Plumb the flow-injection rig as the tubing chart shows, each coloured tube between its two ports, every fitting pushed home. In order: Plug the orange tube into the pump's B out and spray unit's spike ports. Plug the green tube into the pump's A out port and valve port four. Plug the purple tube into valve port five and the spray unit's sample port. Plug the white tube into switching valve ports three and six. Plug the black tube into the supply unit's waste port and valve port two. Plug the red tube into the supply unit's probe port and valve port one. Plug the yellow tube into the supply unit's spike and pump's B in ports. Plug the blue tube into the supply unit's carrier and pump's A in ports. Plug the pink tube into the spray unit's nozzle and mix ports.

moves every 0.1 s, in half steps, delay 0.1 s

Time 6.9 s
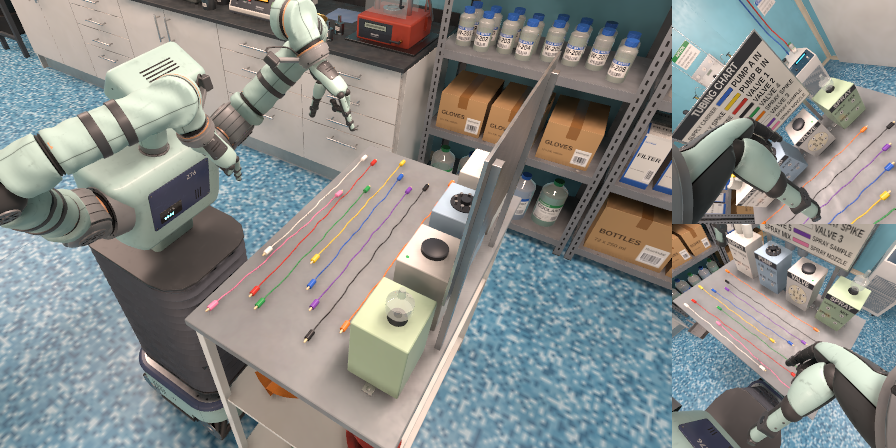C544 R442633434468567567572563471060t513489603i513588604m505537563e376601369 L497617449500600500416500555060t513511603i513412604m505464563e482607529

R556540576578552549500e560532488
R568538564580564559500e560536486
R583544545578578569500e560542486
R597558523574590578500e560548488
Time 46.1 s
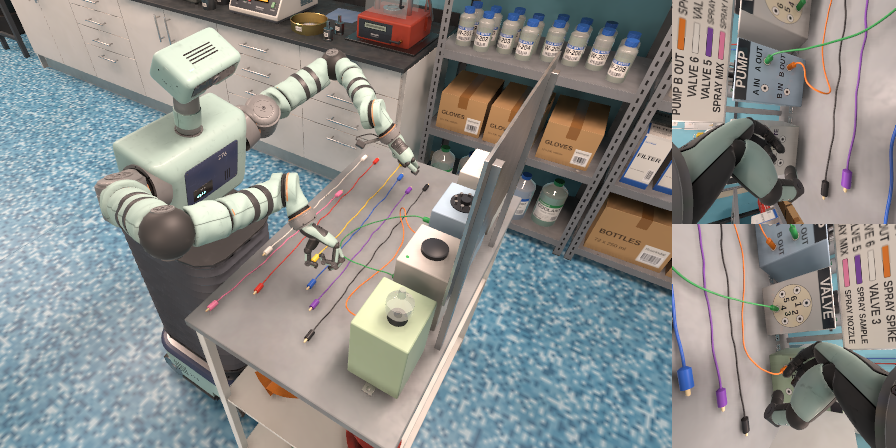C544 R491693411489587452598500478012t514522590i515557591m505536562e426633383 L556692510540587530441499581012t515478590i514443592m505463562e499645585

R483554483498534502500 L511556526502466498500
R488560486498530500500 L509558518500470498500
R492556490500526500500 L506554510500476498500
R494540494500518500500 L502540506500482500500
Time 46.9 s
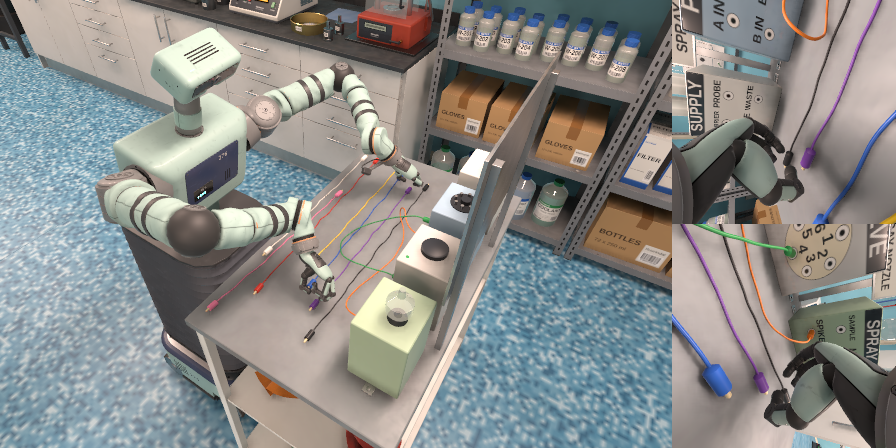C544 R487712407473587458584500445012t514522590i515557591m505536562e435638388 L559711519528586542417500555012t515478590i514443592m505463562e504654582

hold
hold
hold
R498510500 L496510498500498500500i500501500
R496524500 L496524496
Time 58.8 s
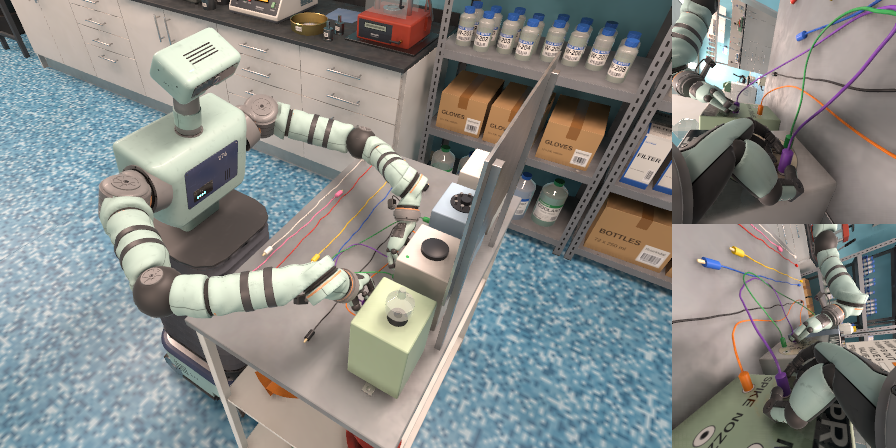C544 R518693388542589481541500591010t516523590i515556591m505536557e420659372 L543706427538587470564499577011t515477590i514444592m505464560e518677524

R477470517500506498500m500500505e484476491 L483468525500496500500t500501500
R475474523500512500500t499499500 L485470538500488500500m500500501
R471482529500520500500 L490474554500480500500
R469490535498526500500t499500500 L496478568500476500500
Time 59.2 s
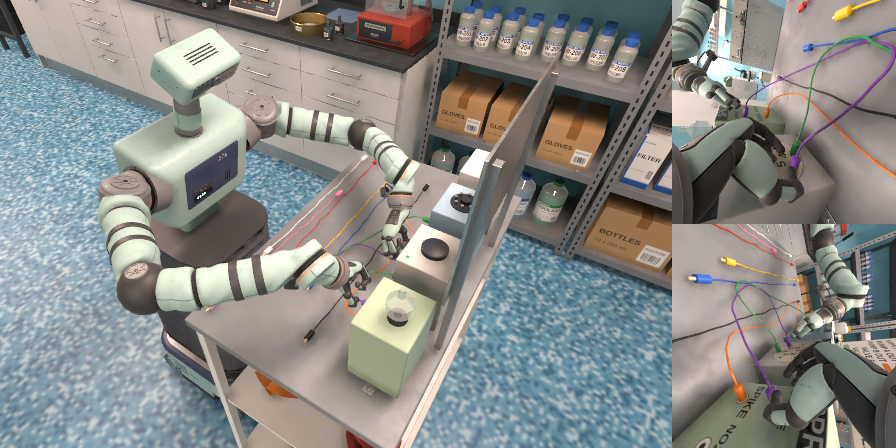C544 R513688391540589478547500588012t515521590i514557591m505536562e415654369 L540699434540587472559499581012t514478590i514443592m505464562e520674531

R467494539498530500500 L495478580500470500500
R467494541500534500500 L495476590500466500500
R465494541500536500500 L495476592500464500500
R465494541500534500500 L497476590502464500500
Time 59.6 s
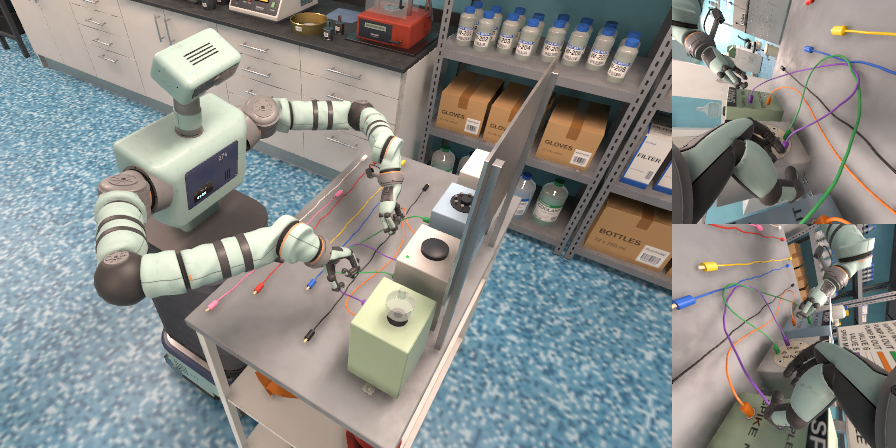C544 R505687401533588466570501571012t514522591i514557591m505536562e408643368 L540694455547587484534499594012t514478590i514443592m505464562e518667554

R465494541500534500500 L497476590502464500500
R467494541500536502500 L497476590500464500500
R467494541500536500500 L497476590500464500500
R467494541500534500500e517468519 L497476588502464500500
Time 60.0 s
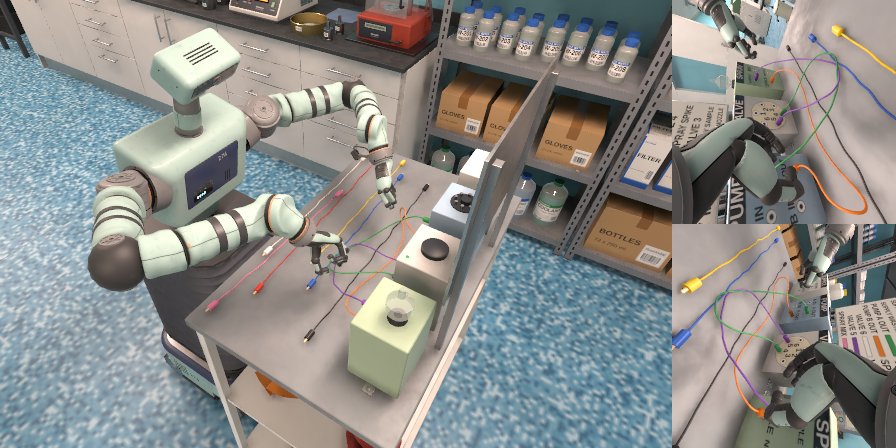C544 R498686408524588459585501553012t514522591i514557591m505536562e409638370 L539690473550587495511499599013t514478590i514443592m505464562e513660568

R469494535500532500500 L497478578502468500500
R471494531500528500500 L498480564502474500500
R479496523500520500500 L499486544502482500500
R486496514500514500500 L497490528500488500500
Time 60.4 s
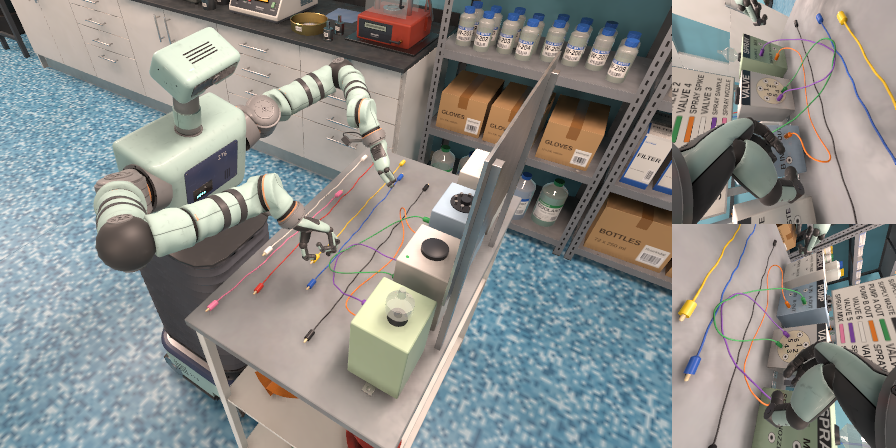C544 R492686416515587454594501533012t514522591i514557591m505536562e413631374 L539686489550586507489499599013t514478590i514443592m505464562e504650580

L498494514
R496496502
hold
hold
hold
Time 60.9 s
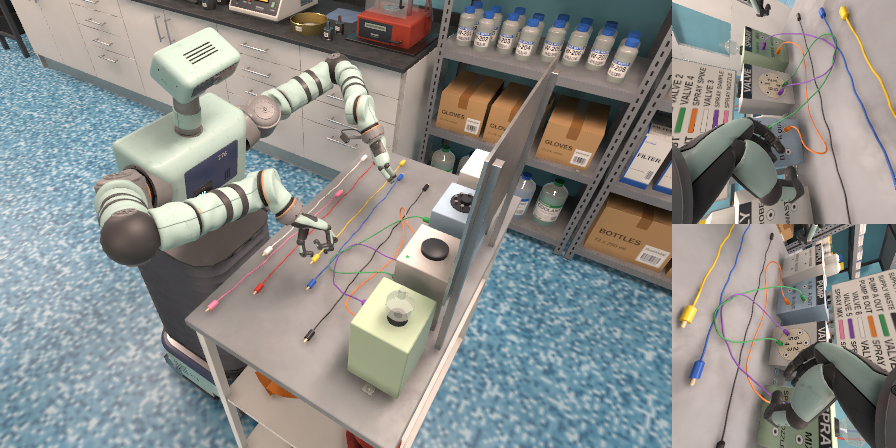C544 R490686417513588453596501529012t514522591i514557591m505536562e414630376 L539685492550586508485499599013t514478590i514443592m505464562e501647583

hold
R496498500
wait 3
B496500500
R496496500 B485500500
B475501500
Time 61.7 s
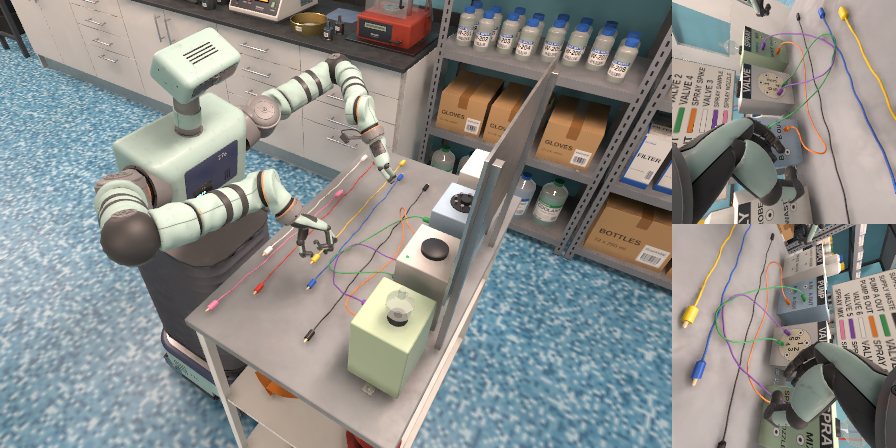C544 R490686417513588454596501529012t514522591i514557591m505536562e414630376 L538686492549587509485499599013t514478590i514443592m505464562e501647583

B474501500
B483500500
hold
hold
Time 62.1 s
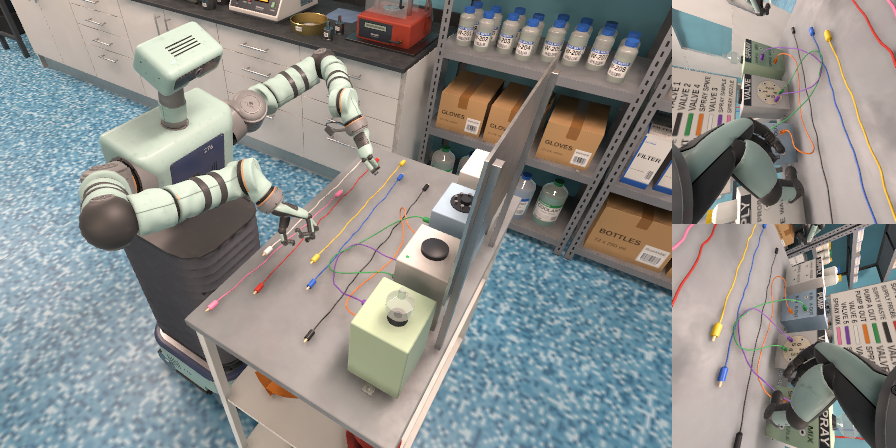C544 R479684424514587453596500529012t514522591i514557591m505536562e405629382 L528684499550586508485500599013t514478590i514443592m505464562e492647589

hold
hold
hold
hold
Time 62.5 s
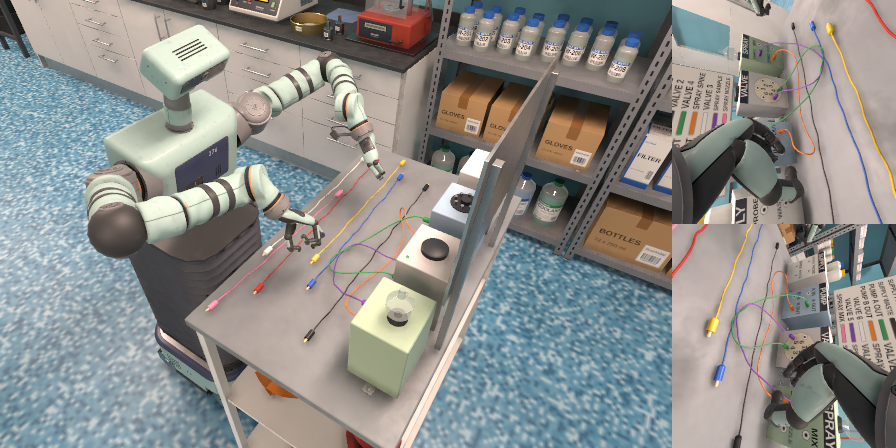C544 R483686422513588454596501529012t514522591i514557591m505536562e406630382 L531686497549587509485499599013t514478590i514443592m505464562e493648589

hold
hold
hold
R498498500 L498498500
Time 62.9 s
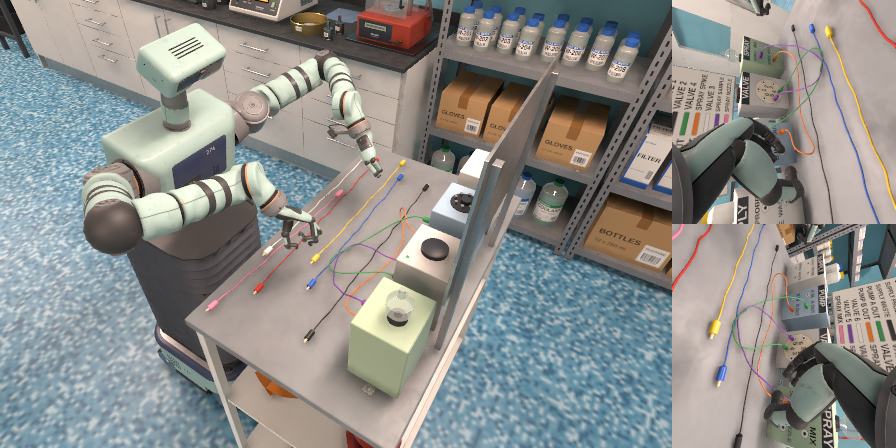C544 R482686423513588454596501529012t514522591i514557591m505536562e406630382 L530685497549586509485499599013t514478590i514443592m505464562e493648589

R490498508500504500500 L494498512500496500500
R484502513500510500500 L491502526500492500500
R477510521500514500500 L493506540500488498500
R471516527498520500500 L492512554500482500500
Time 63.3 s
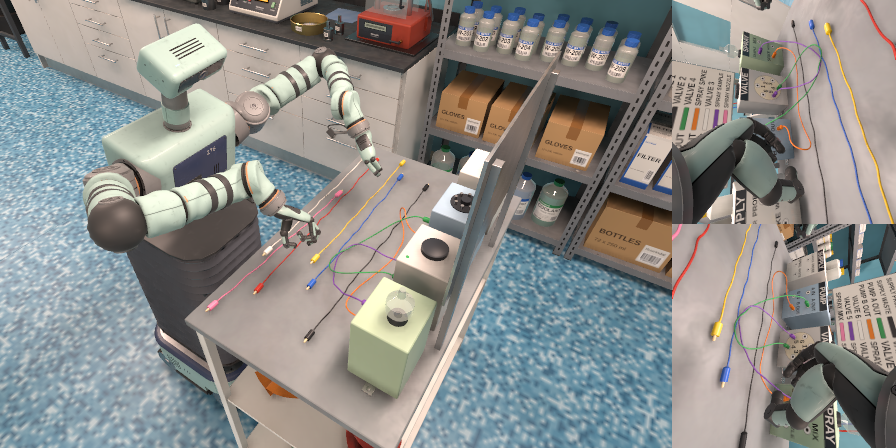C544 R479687425510588453597501523012t514522591i514557591m505536562e408628384 L530687503549586511479499598013t514478590i514443592m505464562e488644592

R465518535498526500500 L490518570500476500500
R461522541500530500500 L489520582500470500500
R459522545500532500500 L489522590500468500500
R457522543498532500500 L487524592500468500500
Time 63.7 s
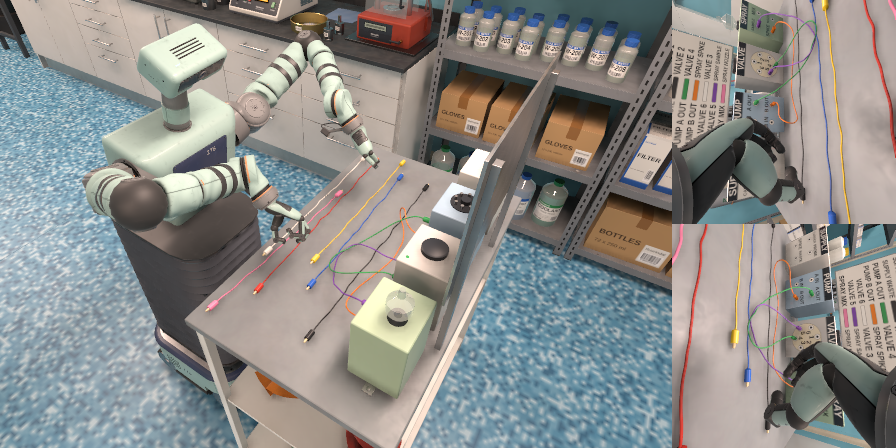C544 R472692433501587451600501504012t514522591i514557591m505536562e414624390 L528691518546586520462499592013t514478590i514443592m505464562e478635597

R457524543498532500500 L487522592500468500500
R459524543500532500500 L489522592502468500500
R459522543500534500500 L489522592502468500500
R459524541500534500500 L489524590500466500500e461454481
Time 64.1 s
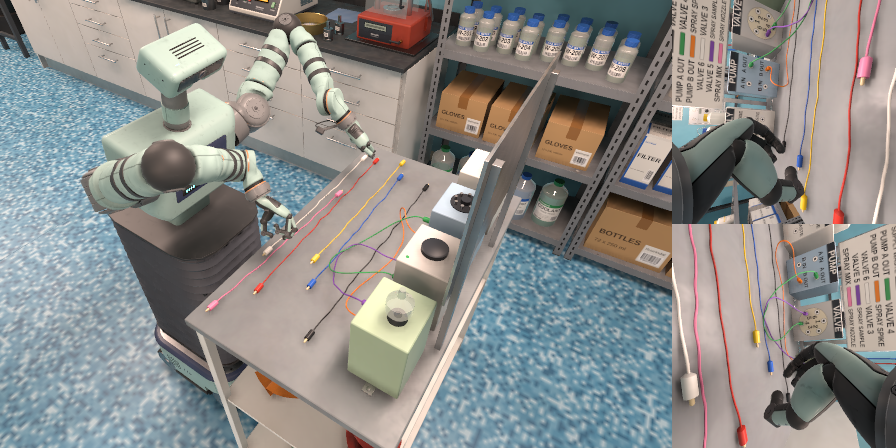C544 R462698442489587452598500479012t514522591i514557591m505536562e424617407 L526697539540586530440500580013t514478590i514443592m505464562e462623599

R463530537500532500500 L491528584500466500500e481458473
R471534529500530500500 L494534572502470500500e498488490
R481538521500528500500 L502538554502474500500
R490536514500522502500 L505538536500476500500
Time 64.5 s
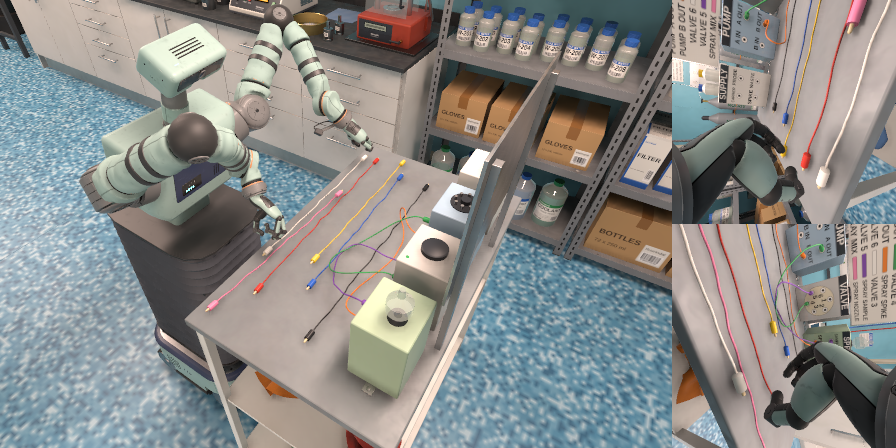C544 R455705450478587455590500456012t514522591i514557591m505536562e431614426 L524705557532586539423500564013t514478590i514443592m505464562e456616596

R496528506500516500500 L505528522500482500500
R498520500500510500500 L504518510502490500500
R496508500500504500500 L498508504
R496500500 L496500500500498498500
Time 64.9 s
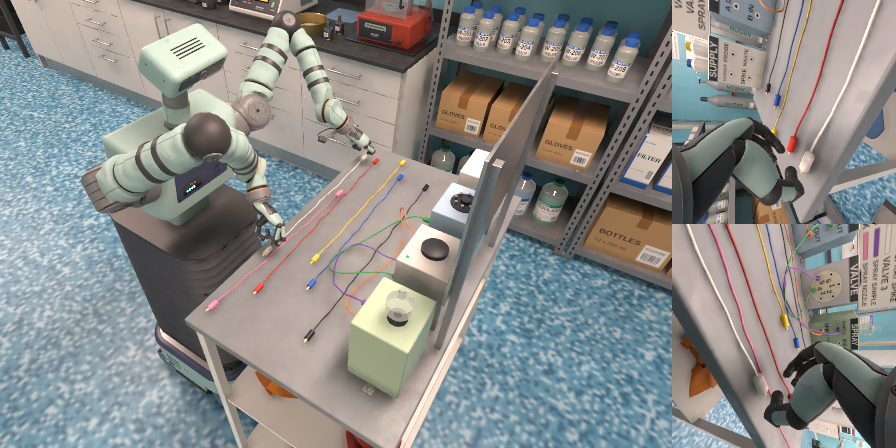C544 R455711451473586457584500446012t514522591i514557591m505536562e435618433 L526712562527586542416499555013t514478590i514443592m505464562e461621598

hold
hold
R498512500 L498506500i500501500
R498526498500502500500t500501500 L498518500t500499500
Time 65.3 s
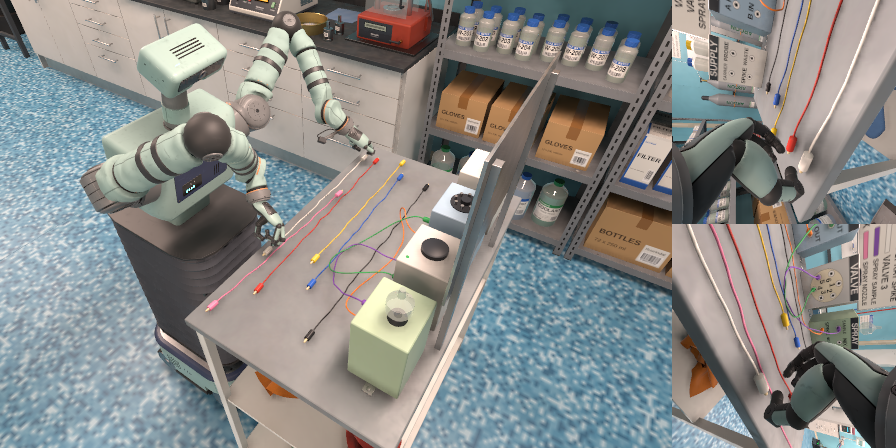C544 R454712451473586457584500446012t514522591i514557591m505536562e435618434 L526712562528586542416500554013t514478590i514443592m505464562e462621598

R498528498e518532501 L498524500
R496524500e516532491 L498522498
R492516502e512526490 L498518500
R488506504e508518492 L498516502
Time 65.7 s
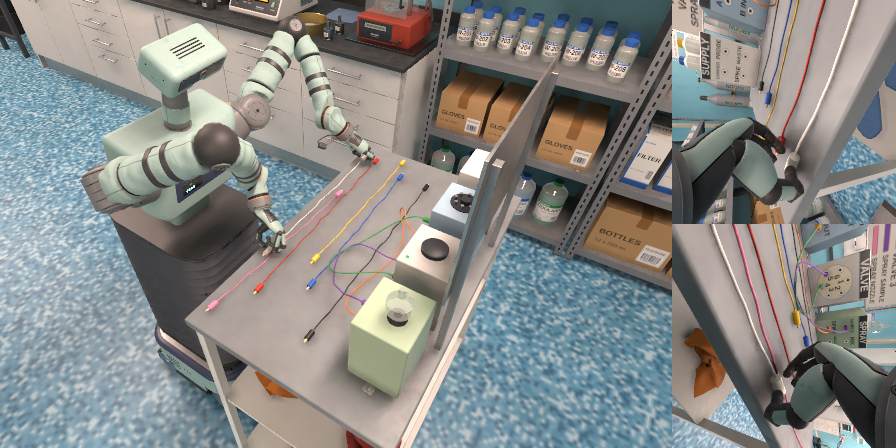C544 R454718451472586457584500445012t514522591i514557591m505536562e439624434 L526718562527586542416500554011t515478591i514444592m505464562e465625599

R490506504e508518492 L500510502
R492510504e510524492 L498506504
L498502504
Ri500498500
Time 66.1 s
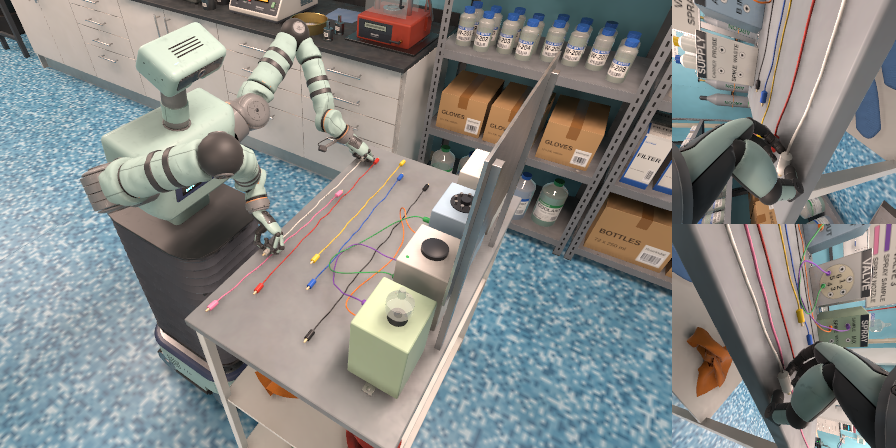C544 R453720452473586457584500445012t514523590i514558591m505536562e440628432 L526720562528586542416500554011t514477590i514444591m505464562e468627600

Rt500503499i500497499 L500502502
Rt501506498i501493498m500500497 Lt500499501i500502501
Rt502510496i502490496 Lt500496501i500504501
Rt501509497i502490497
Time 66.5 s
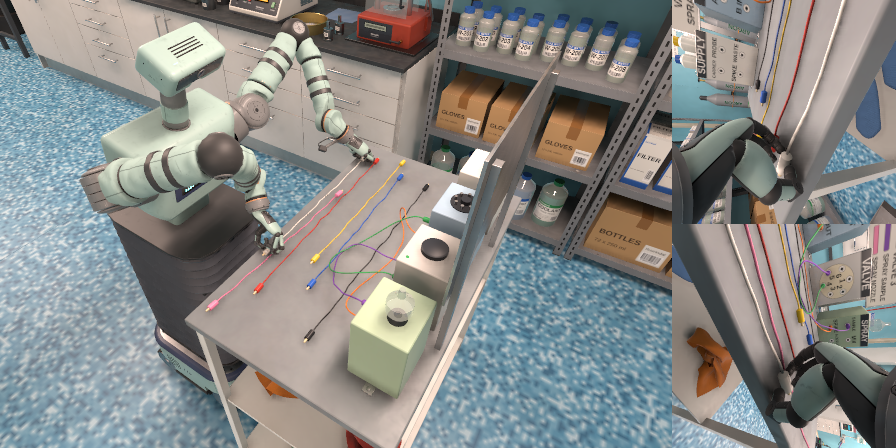C544 R453720452473586457584499445008t514526589i515556590m505536561e441628432 L526720562528586542416500554010t514477590i514445591m505464562e468627600

Rt501507498i501492498m500500497 Li501504500
Lt501498500i500505500
Rt501506498i501493499m500500497 Lt501498500
Ri501492498m500500497 Li500504501
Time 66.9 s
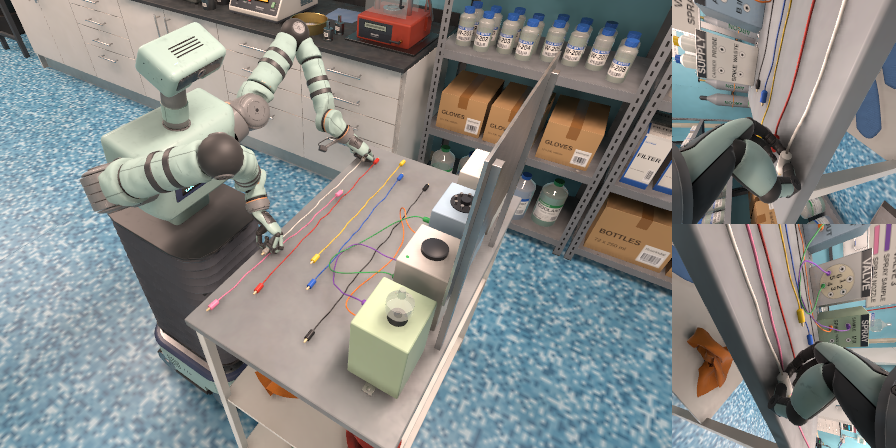C544 R453720452473586457584500445001t515531589i515553589m505536557e441628432 L527720562528586542416501554004t514473590i515449591m505464562e468627600

Rt500507497i501491498 Lt501500499i500501499
Rm500500498 Lt501496498i501505498m500500498
R496502500t501508496i502490497m500501498 Lt502491495i502509495m500500497
hold
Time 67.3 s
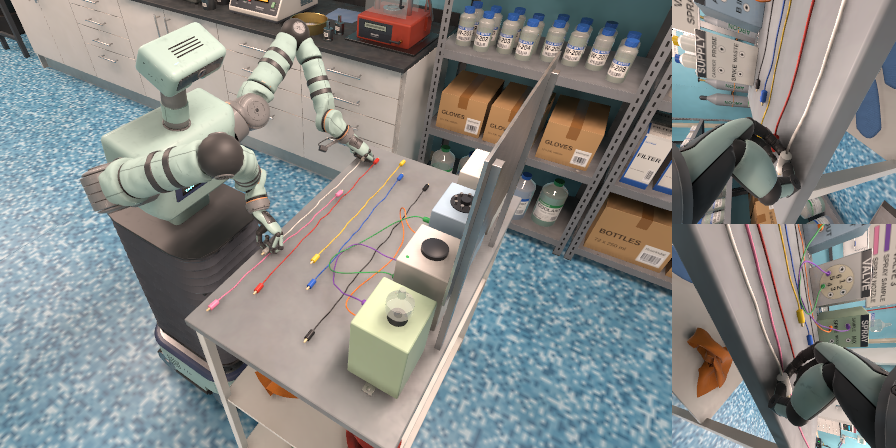C544 R453720452473586457584500445001t515531589i515552590m505537555e441628432 L527720562528586542416500554003t514473589i515450590m505464561e468627600

Lt502490496i502509497m500500497
Rm500501499 Lm500500497
hold
Lt501490496i500510496m500500497
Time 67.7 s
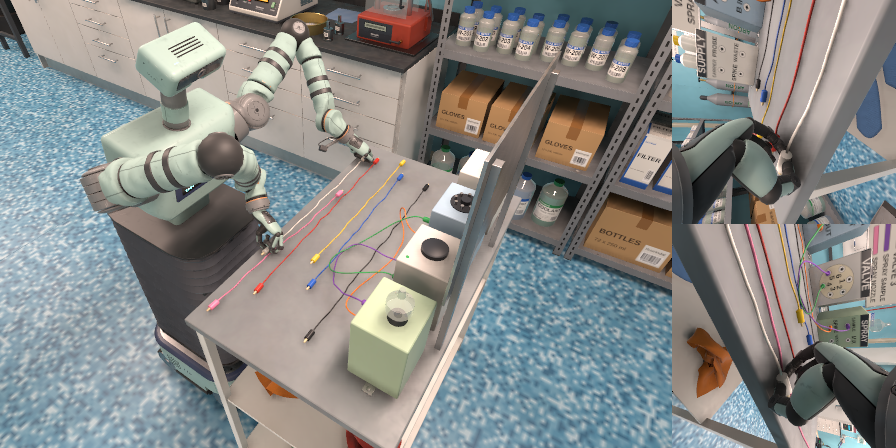C544 R453720452473586457584499445002t516531589i516552590m505538553e441628432 L527720563528586542416501554002t515472589i517451590m505463558e468627600

hold
hold
Lm500500498
hold
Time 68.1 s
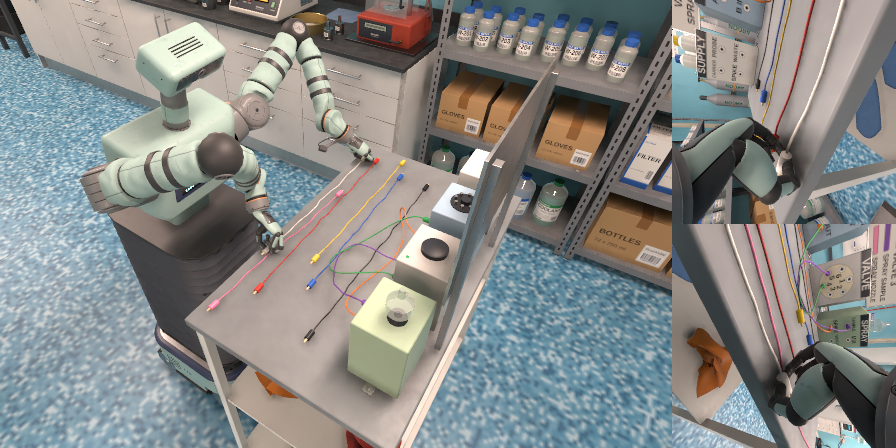C544 R453720452473586457584499445002t516531589i516552590m505538553e441628432 L527720562528586542416501554002t514472590i515451591m505463555e468627600

R496500502 L496498500
R498490504 L494488498
R500476506 L494474494i502510495m500499499
R502460508 L492458490t501492497i502508496
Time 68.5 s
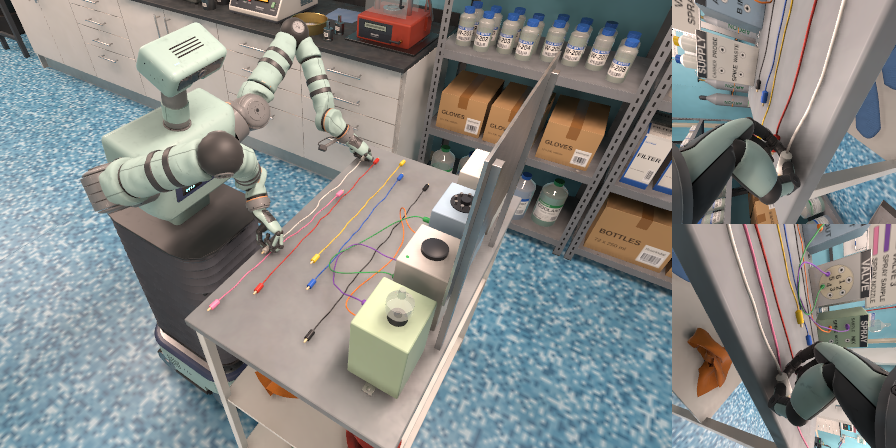C544 R453719453472586457584500445002t516531589i516551591m505538553e440627432 L526719562527586543416500554002t515472590i515451591m506463554e467627599

R502456508t501509495i501490495 L488454490t501496499i501504498m500499499
R502464506 L490464492
R502476504 L494476494t500496498
R500488502500502500500
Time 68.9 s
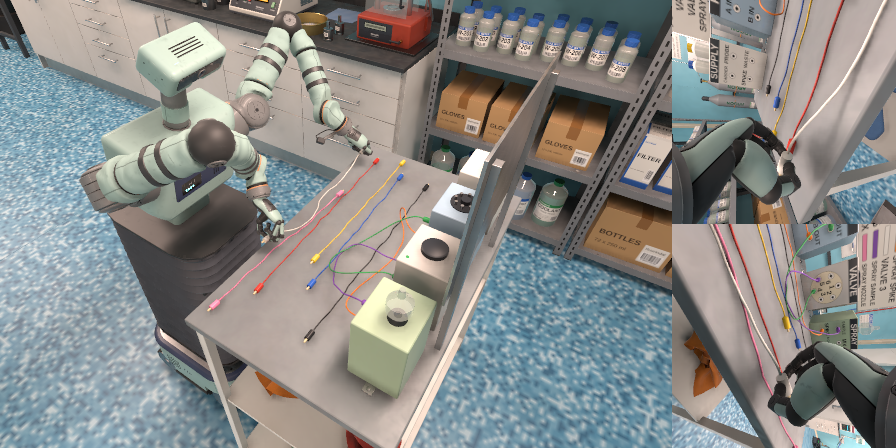C544 R454710454472586457584500446002t516530589i515551590m505538553e437620433 L525710560528586543416500554003t515473591i516451591m505462553e462621598

hold
hold
L496496500
hold
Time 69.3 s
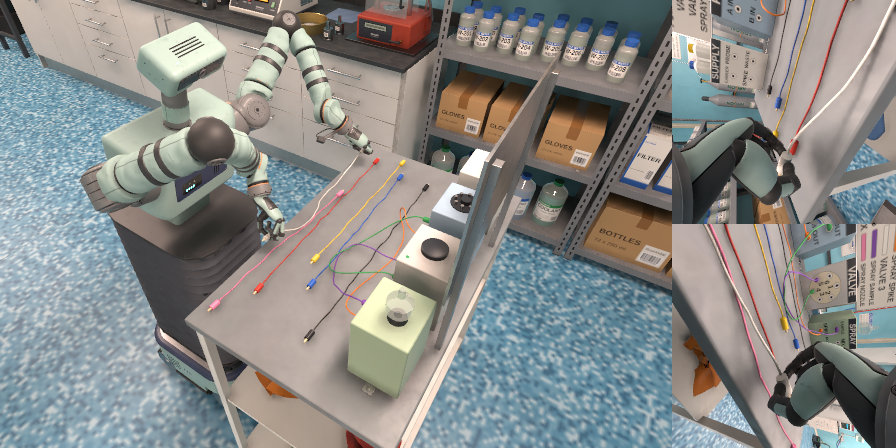C544 R454710455472586458583500445002t516530589i515551590m505538553e437620433 L525710560528586543416500554003t514473590i516451591m505462553e461621598

hold
R498498498 L496496498
hold
hold
R500494492500494500500 L496492486500502500500
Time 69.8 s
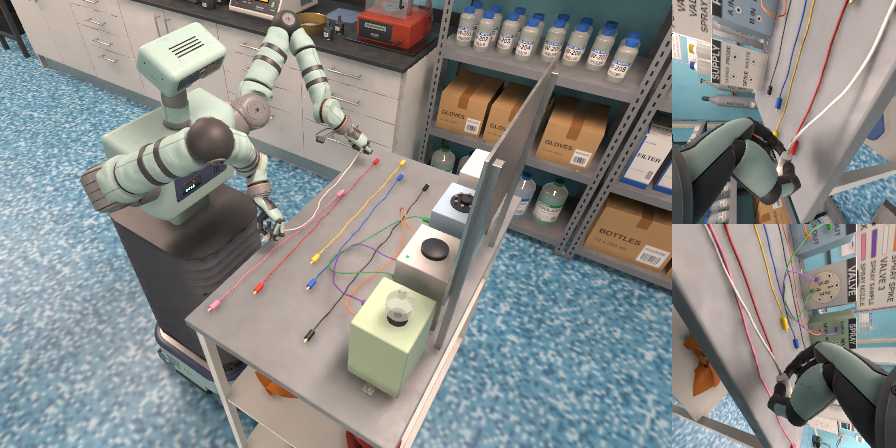C544 R454710454472586458583500445002t516530589i515551590m505538553e437620433 L525710560528586543416500554003t514473590i516451591m505462553e461621598

R507488484500490500500e497506468 L497484472500506500500e513480472
R511482478502486500500 L497478456500510500500e522444433
R515478470502482500500 L494476438500514500500e525438415
R519472463500476500500 L493470420500518502500t501494498i501505498e520458431
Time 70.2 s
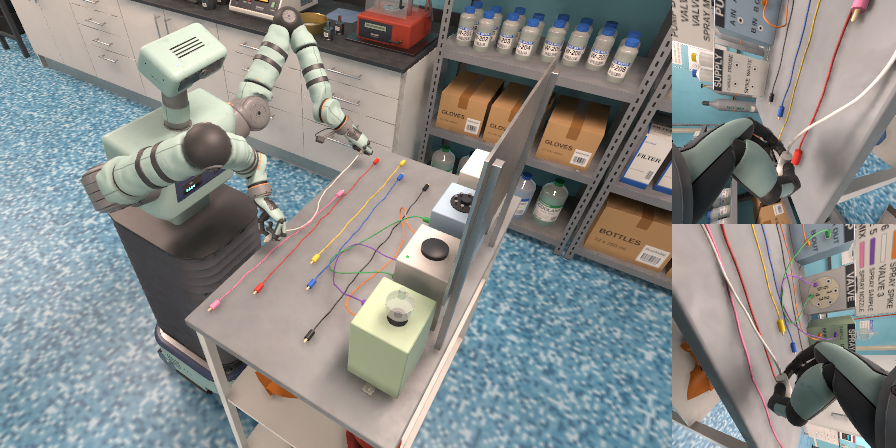C544 R457707451476587456588501453002t516530589i515551590m505538553e435620423 L525707552530586541419500559003t514473590i516451591m505462553e465611586

R525466459500470500500 L493466408498522502500t501493497i501506497e519490471
R527462457502466500500 L493462404498524500500t501492496i501507496e526520507
R527462457502466498500 L495462402498524500500t501491496i501508496e537542521
R527462455500466498500t500510495 L495460402498522502500t501490495i501509495e548548516
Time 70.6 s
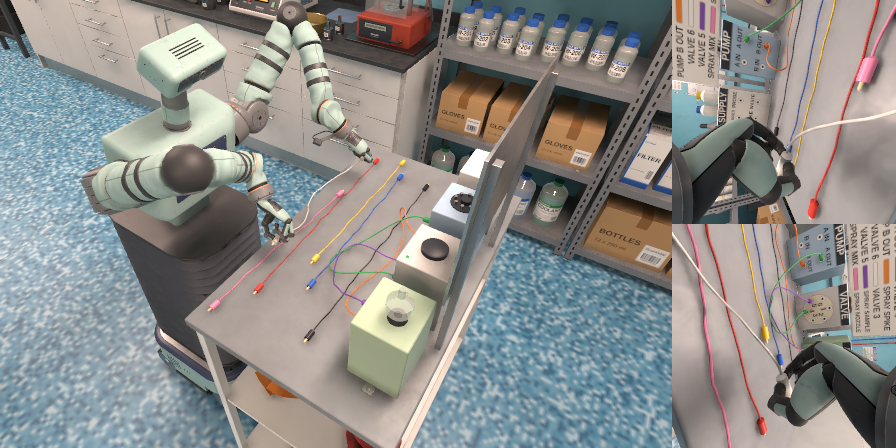C544 R464700441486587453597501475002t516530589i515551590m505538553e427623404 L524700532535586536430499571003t514472590i515451591m505462553e471613584

R530462453500466500500 L495460402498524502500t501489495i502510495e542526487
R528462451500466500500 L497458402498524500500e535502463
R526464451500466500500 L495460402498524500500t501489495i502511494e532496451
R523466455502470498500 L493462410498522500500e528496453
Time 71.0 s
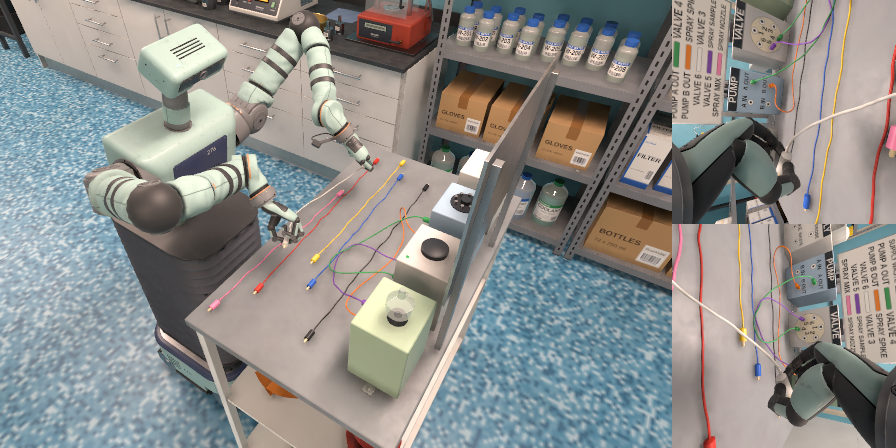C544 R471692431499587451600502501002t516530589i515551590m505538553e414631387 L524692509540587530443498582002t514472590i516451591m505462553e478615576

R521470463502474498500 L495466422498520500500e523498459
R517476475500480500500 L498474442496516500500e519502469
R511482482498486500500 L499482460496510500500e517508481
R504490490 L499486480498506500500e510508490
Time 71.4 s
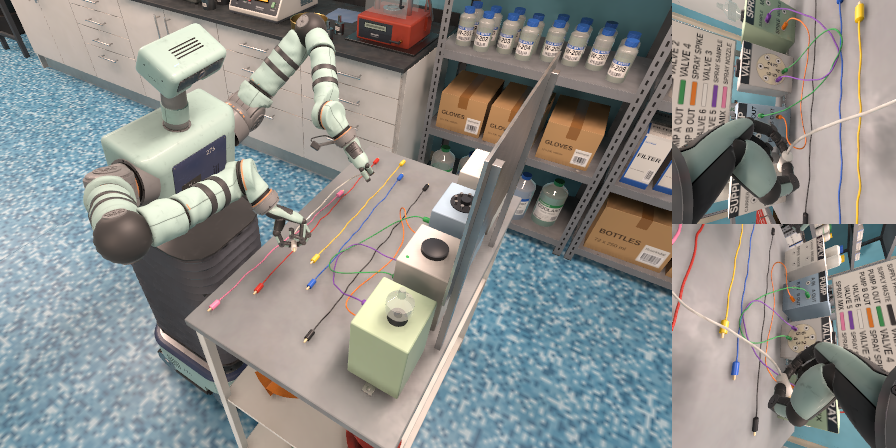C544 R476686423508588452598501518002t515531589i515551590m505538553e406634380 L523686493543587524454499589002t513472590i519452591m505462553e482614569

R500494496500498498500 Lt503491496i498508495
Lt503495498i497505497
hold
Lt502495498i500505497
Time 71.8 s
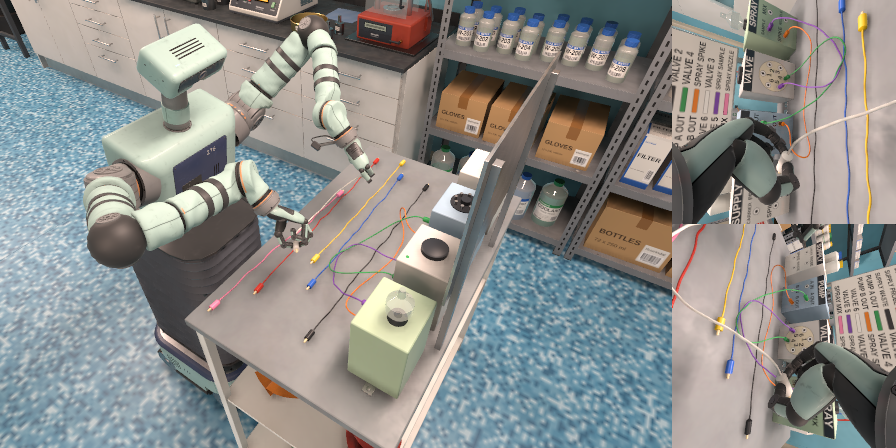C544 R477686422509587452598501520002t515530589i515551591m505538553e406635379 L523686492543588522455499589003t515472590i516451591m505462553e483615569

Li501505498
R498498502 L500498500
R498498504
hold
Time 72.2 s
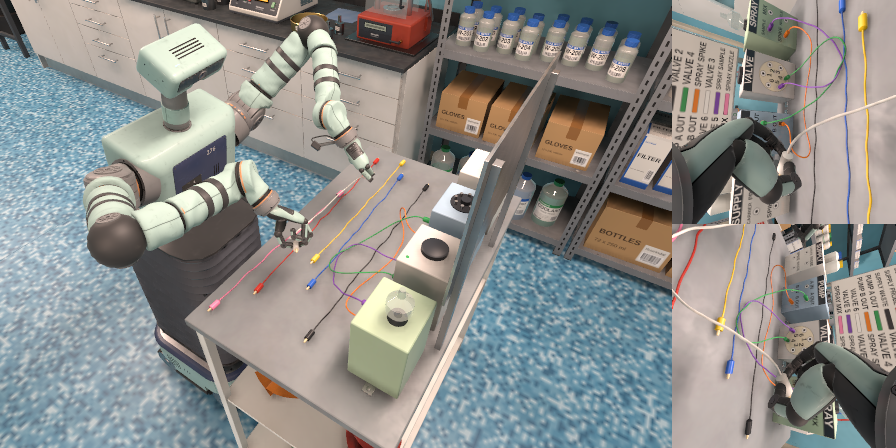C544 R477686423509587452598501520002t515530589i515551591m505538553e406635379 L523686492543588522455499589003t515473591i516451591m505462553e483615569

L498496502
hold
hold
B500502500
B503510500
